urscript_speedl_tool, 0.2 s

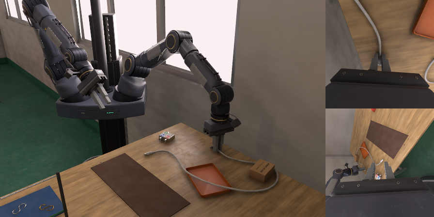R -229 429 1000, 53 68 -51, -73 67 14, 26. L 206 617 974, -1 100 -3, -91 -2 -42, 9. Camera 632, -1 41 91, 100 2 0

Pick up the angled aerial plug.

speedl(in_tool([-0.011, -0.012, 0.014, 0.14, 0.08, 0.08]), a=5) # right
rq_move(195) # right
speedl(in_tool([0.057, -0.022, -0.110, 0.14, 0.29, -0.04]), a=5) # left
rq_move(255) # left
